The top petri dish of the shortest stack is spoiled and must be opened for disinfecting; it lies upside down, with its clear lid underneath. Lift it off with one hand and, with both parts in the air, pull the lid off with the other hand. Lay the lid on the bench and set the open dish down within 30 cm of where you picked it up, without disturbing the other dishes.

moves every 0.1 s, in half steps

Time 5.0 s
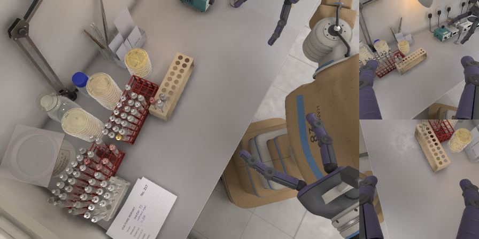C576 R549646357446576465439492579126t500426646i500574647e616630407 L542608268457541581588501547126t500575646i500426647e575607165

R503498499t500501500i500499500 L503498499
R487500501497502501500t500505500i500495500e498498499
R464502502491508500500e498496499
R439508504486512498500t500505500i500496500e496488498
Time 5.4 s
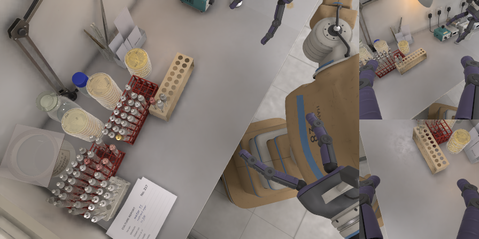C576 R543646358445575464442496581122t500430646i500569647e615630407 L542608268457541581588501547126t500575646i500426647e575607165

R419514506479516498500t500503501i500495501e493480497
R404520504477520497500t500514503i500478504e476474500
R401524503478520495500t500504501i500491502e444482508
R400530498479520493500t500513502i500479502
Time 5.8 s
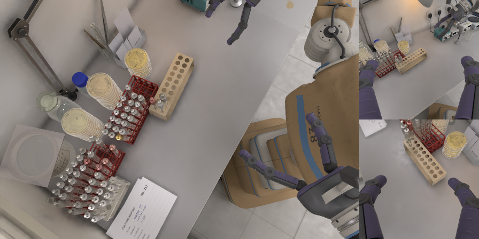C576 R522652359444572459453512587100t500439648i500555650e609625408 L542608268457541580588501547126t500575646i500426647e575607165

R401532496482520492500t500493498i500512497
R402536495484518491500
R403540493485518489500
R421536492490516489500
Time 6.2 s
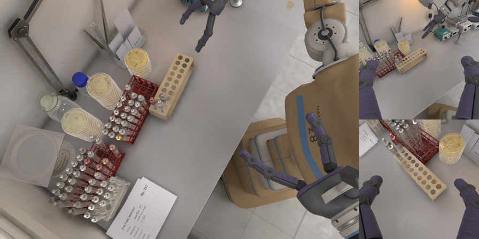C576 R501661358445572458466527590116t500433647i500566647e588628410 L542608268457541580588501547126t500575646i500426647e575607165

R449524493496512494500
R468514493499508497500e447528492
R476512496497508497500e465512491
R475514498498508495500e482482492
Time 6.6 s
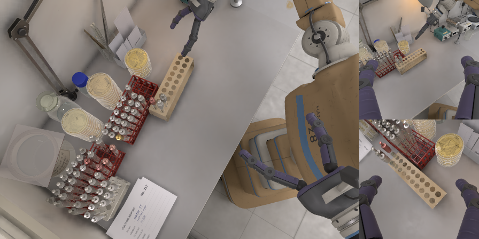C576 R493665357446573459473530591118t500433646i500567647e576633409 L542608268457541580588501547126t500575646i500426647e575606165

R473512497500506496500e491462492
R466516494500506496500
R449526493500510491500 L503498497
R436534492502514490500
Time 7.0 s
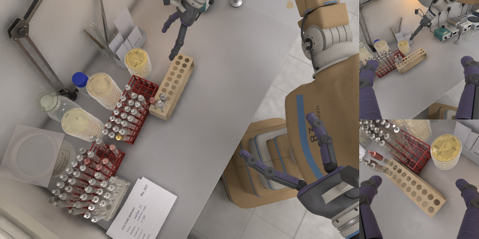C576 R483670356448577463480531593118t500433646i500567647e572621405 L542608268457541580588501547126t500575646i500426647e575606165

R423542493507516488500
R415544496512520488500
R411544499518522488500
R417538501524524491500
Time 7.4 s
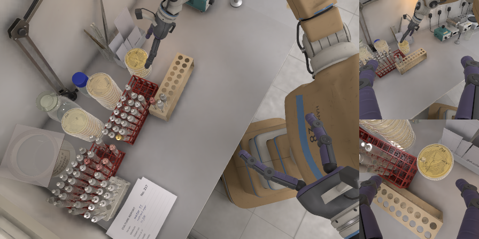C576 R464680356452585479497522597118t500433646i500567647e554607389 L542608268457541580588501547126t500575646i500426647e575606165

R429530504527524492500e413492404
R441520509528522497500
R454512511525518498500
R468506508522512501500e457516442
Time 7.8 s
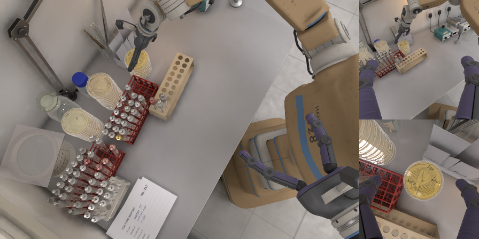C576 R452685358454589502511504599118t500433646i500567647e538606370 L542608267457541580588501547126t500575646i500426647e575606165

R482500505514508502500e473518467
hold
hold
hold
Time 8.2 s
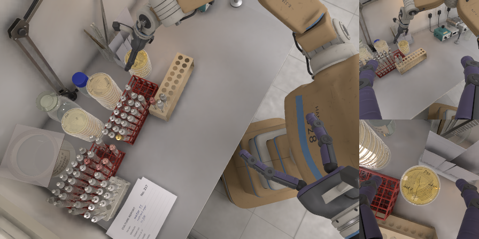C576 R450686359454588506514500599118t500433646i500567647e536608367 L543608268457541581588501547126t500575646i500426647e575606165

hold
R503498499
R504504500t500506500i500496500
R509524504
R513544506i500496500
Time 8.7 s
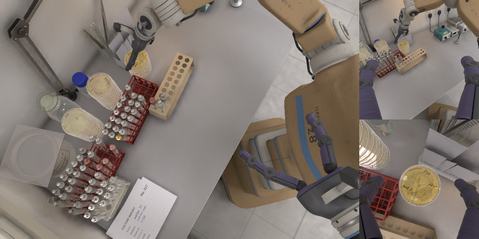C576 R451688359454588506513500599110t500437647i500564647e536609368 L542608267457541581588501547126t500575646i500426647e575606165

R513554506500502500500i500496500
R511558505
R506546501500500500500t500501500
R504530500t500504501i500492501
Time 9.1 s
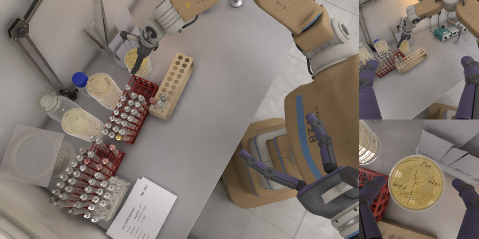C576 R452700360454589507514500599105t500439647i500560647e534614369 L542608268457541581588501547126t500575646i500426647e575606165

Rt500499500i500500499
R504500500t500505501i500491501
Rt500499499i500503499
hold
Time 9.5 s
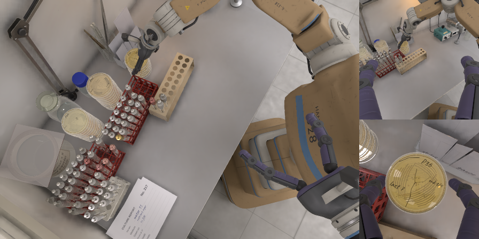C576 R452702360454588507514500599096t500442647i500555647e533615370 L542608268457541581588501547126t500575646i500426647e575606165

hold
hold
R503494497
R506492496
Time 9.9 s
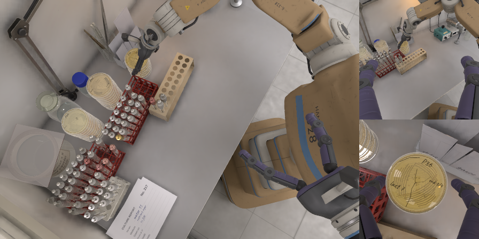C576 R452702360454589507514500599103t500440646i500559646e533615370 L542608268457541581588501547126t500575646i500426647e575606165

hold
R503494499
hold
hold
Rt500506500i500489500
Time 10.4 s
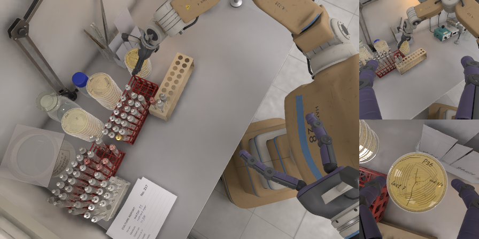C576 R452702360454589507514500599103t500440646i500559646e534615370 L542608268457541581588501547126t500575646i500426647e575606165

R503498499
Ri500495500
Ri500496500
Rt500500501i500495500
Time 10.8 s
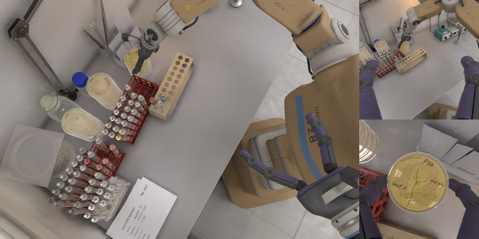C576 R452702360454589507514500599090t500445646i500552646e534615370 L542608268457541581588501547126t500575646i500426647e575606165

Rt500503501i500489501
Rt500505501i500489501
Rt500509500i500488500
Rt500510500
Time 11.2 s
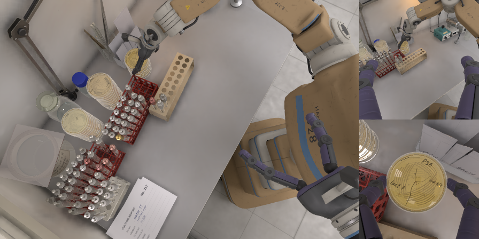C576 R452702360454589507514500599088t500444647i500548647e534615370 L542608268457541581588501547126t500575646i500426647e575606165

hold
R503494499t500508500 L503500499t500495500i500505500
R504480500 L498508499502498501500
R503460499 L493520501501494503500t500495500i500505500
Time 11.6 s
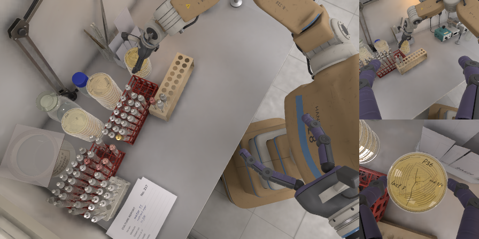C576 R453700360454589507514500599087t500445646i500549647e534614370 L541610268456540580588501548123t500570646i500431647e575607165

R503440499 L488530502503492503500t500496501i500506502
R503424497 L485538504504490502500t500488503i500519504
R508408491500496500500 L481544505504488502500t500497501i500506501
R513400480500492500500e518464495 L478550506505488504500t500492502i500514502
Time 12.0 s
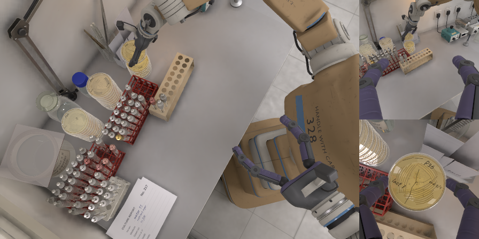C576 R453683359453588506512500599085t500446646i500547647e538607369 L537619269449538577584502554104t500563648i500442649e572611165

R523402462500484500500e520468500 L475554507505488504500t500507498i500489497
R534414447501476498500t500505500i500502500e522472501 L473554506505486504500
R542422433501468498500t500506500e522474501 L473556506505486504500i500488497
R537440440500472500500t500506500i500502500 L481546505503488503500
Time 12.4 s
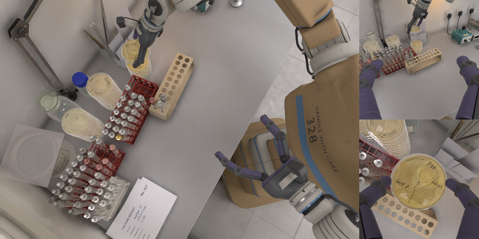C576 R460665347453588497493500600085t500449646i500551647e543600370 L530631271441533573578502562119t500568646i500433647e567618167

R520472469500486500500t500505500 L493520501
R507492490t500505500i500498500
Ri500497500
Ri500496500
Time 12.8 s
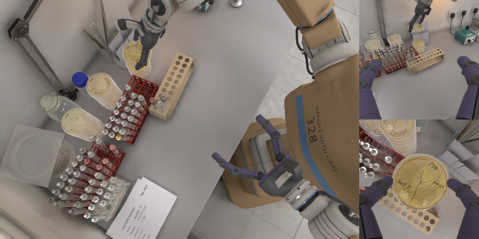C576 R461664345454588495490500599085t500451646i500552646e545598370 L530633271440533572577502564120t500569646i500432647e566620168

Ri500494500
Rt500502500i500495500
Rt500503500i500493500
hold
Rt500504500
Ri500494501
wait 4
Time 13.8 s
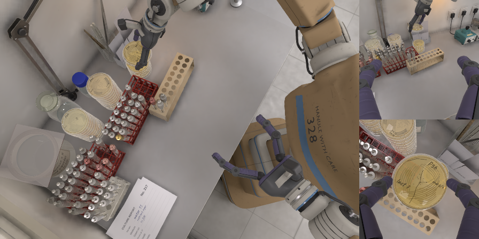C576 R461664345454588495490500599084t500451646i500552647e545598370 L530632271440533572577502564120t500569646i500432647e566620168

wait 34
Ri500494500
hold
hold
hold
hold
hold
hold
hold
hold
hold
hold
hold
hold
hold
hold
hold
hold
hold
hold
hold
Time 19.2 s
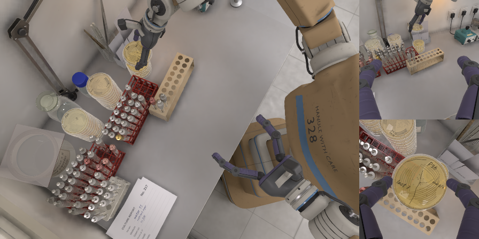C576 R461664345454588495490500599084t500451646i500551647e545598370 L530632271440533572577502564120t500569646i500432647e566620168

hold
hold
hold
hold
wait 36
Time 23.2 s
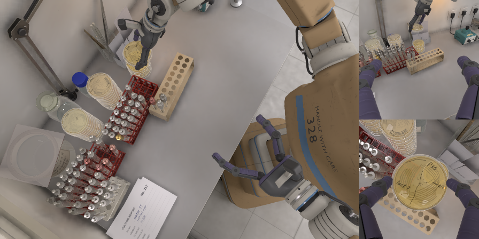C576 R461664345454588495490500599084t500451646i500551647e545598370 L530632271440533572577502564120t500569646i500432647e566620168

hold
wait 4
R514494488502494501500 L499508502502498501500
R525494478502488501500 L494520504502496501500
R535494469503484499500 L491526507501492503500
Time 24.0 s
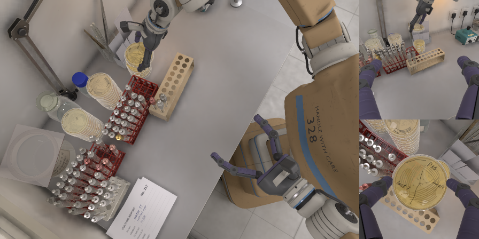C576 R463664343454588494485499599084t500451646i500551647e546598371 L529635271439533572576502565120t500569646i500432647e565621169

R543494462503478499500 L490530509503490503500
R551492452504474500500 L487536510503490503500
R557492444504470500500 L485540509503490503500
R559492439505466498500 L484546511505488504500
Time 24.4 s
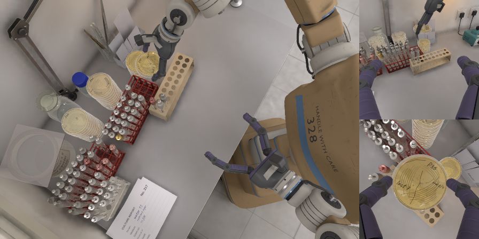C576 R473663333455589488467496594084t500451646i500551647e550595373 L525643274433530568571502570120t500569646i500432647e562627173

R558494436505466498500 L481550514505488504500
R556496431505466498500e500494491 L480550515505488504500
R553500429505464498500 L481550514505488504500
R547504427503464497500e485500480 L481548514505488504500
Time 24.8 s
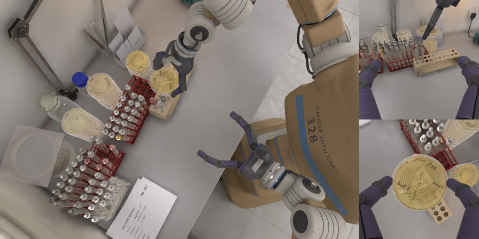C576 R485663318460590481444492583084t500451646i500551647e551593371 L520654277426526562565502576120t500569646i500432647e558639179

R542506424503466497500e476504474 L484546513506488502500
R538508423505466498500e472506468 L484544511504488502500e499546508
R534508426504468500500e471510466 L486540512503490503500e500514504
R531506433503472499500e473510467 L489532510503492503500e498490506
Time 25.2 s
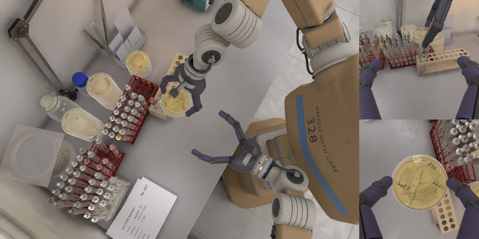C576 R493665302467591476425490566084t500451646i500551647e546594365 L515665280421523556558501581120t500569646i500432647e557648182

R526506444503476499500e471516472 L491526507503492503500e496472509
R521504457503480499500e463528480 L493520506503494503500e492466514
R514502467503486499500e461538485 L494514504504496502500e496472514
R508500482500492500500e474530491 L497506501502498501500e497484507
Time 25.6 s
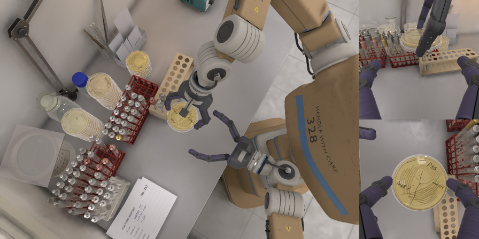C576 R497667292471592473416490554084t500451646i500551647e539599361 L513670281418521553554500584120t500569646i500432647e556643185

Le498494499
hold
hold
hold
hold
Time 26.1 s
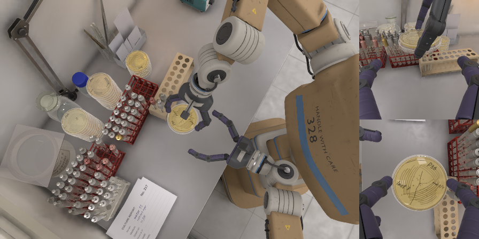C576 R497667292471592472416490553084t500451646i500551647e538600361 L513670281417521553554500584120t500569646i500432647e556642185

L504494500
L505494498
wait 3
L503496499
hold
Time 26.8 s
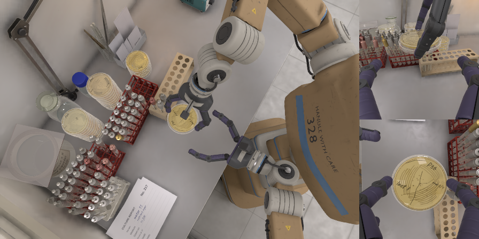C576 R497667292471592472416490553084t500451646i500551647e538600361 L513670281417521553554500584120t500569646i500432647e556642185

hold
hold
hold
hold
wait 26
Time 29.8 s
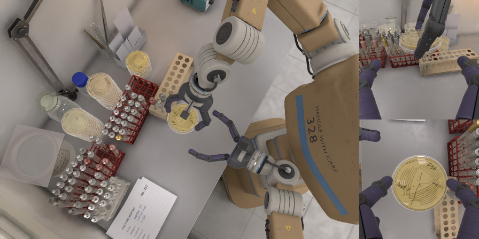C576 R497667292471592472416490553084t500451646i500551647e538600361 L513670281417521553554500584120t500569646i500432647e556642185

hold
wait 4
L482496512t500494500i500505500e497480516
L460496526e494464534
L447496536i500505500e493456547
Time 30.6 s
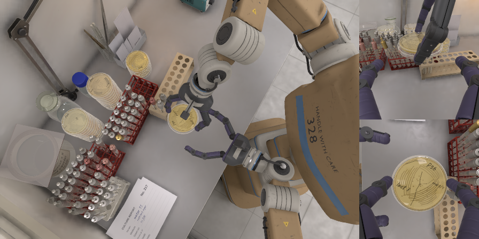C576 R497667292471592472416490553084t500451646i500551647e538600361 L508670284417520553554500584112t500564646i500436647e555639188

L445496537t500498500i500505500e492458553
L456496527i500505500e500466541
L471496518t500498500e501472533
L485496509t500497500e500486520
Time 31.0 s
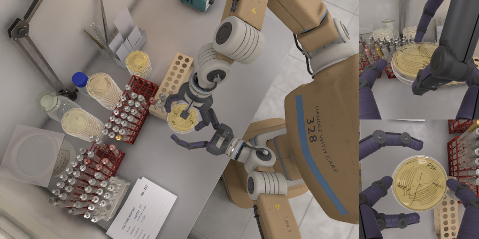C576 R497667292471592472416490553084t500451646i500551647e538600361 L498670291417520553554500584104t500562646i500441647e555631198

Lt500498500e499498508
R503498497 Lt500495501i500510501
Lt500499500i500501500
Lt500494501i500510501
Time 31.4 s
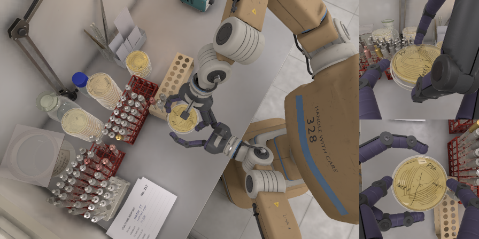C576 R497667291471592472416490553084t500451646i500551647e538600361 L497670291417521553554500584094t500558647i500447647e555630199

Lt500501499i500495499
hold
L503498499i500503499
L504500500i500504500
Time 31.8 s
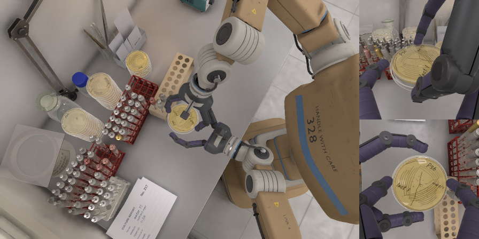C576 R497667292471592472416490553084t500451646i500551647e538600361 L497670291417521553554500584097t500558646i500444647e555630199

Li500505500
Lt500495500
Lt500492500i500507500
Lt500490500i500511500
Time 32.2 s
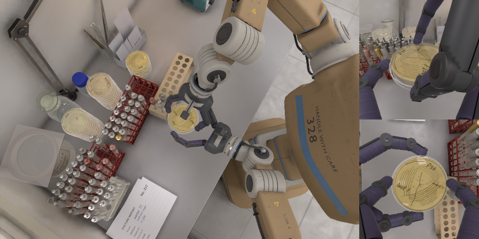C576 R497667292471592472416490553084t500451646i500551647e538600361 L498670291417521553554500584089t500555646i500449647e555630199

hold
Lt500492500i500511500
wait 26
Rt500503500i500496500
Rt500501500i500499500
R502496501498500499500t500498500i500502500
